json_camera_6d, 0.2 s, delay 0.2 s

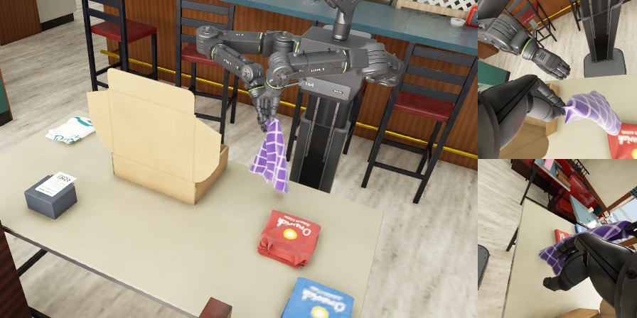R 98 -128 1586, -9 81 58, 56 52 -65, 45, tips 13 11 105, 17 68 106, 4 68 105, -10 69 102, -23 70 91. L 109 -138 1393, -1 95 31, 27 30 -91, 0, tips 11 -31 105, 17 -41 105, 2 -42 106, -10 -38 102, -23 -40 92. Base. Camera 1031, 9 -81 -58
{"right": {"position": [0.098, -0.128, 1.586], "rotation": [0.824, -0.263, 0.502, 0.560, 0.519, -0.646], "gripper": 0.045, "thumb": [0.013, 0.011, 0.105], "index": [0.017, 0.068, 0.106], "middle": [0.004, 0.068, 0.105], "ring": [-0.010, 0.069, 0.102], "little": [-0.023, 0.070, 0.091]}, "left": {"position": [0.109, -0.138, 1.393], "rotation": [0.962, -0.075, 0.263, 0.274, 0.298, -0.914], "gripper": 0.000, "thumb": [0.011, -0.031, 0.105], "index": [0.017, -0.041, 0.105], "middle": [0.002, -0.042, 0.106], "ring": [-0.010, -0.038, 0.102], "little": [-0.023, -0.040, 0.092]}, "base": [0.000, 0.000, 0.000]}

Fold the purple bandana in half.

{"right": {"position": [0.098, -0.128, 1.586], "rotation": [0.824, -0.263, 0.502, 0.560, 0.519, -0.646], "gripper": 0.045, "thumb": [0.013, 0.010, 0.105], "index": [0.018, 0.068, 0.106], "middle": [0.003, 0.068, 0.105], "ring": [-0.010, 0.069, 0.102], "little": [-0.023, 0.070, 0.091]}, "left": {"position": [0.088, -0.134, 1.408], "rotation": [0.980, -0.026, 0.197, 0.197, 0.236, -0.952], "gripper": 0.000, "thumb": [0.015, -0.055, 0.094], "index": [0.016, -0.027, 0.099], "middle": [0.004, -0.034, 0.102], "ring": [-0.010, -0.038, 0.102], "little": [-0.023, -0.040, 0.092]}, "base": [0.000, 0.000, 0.000]}
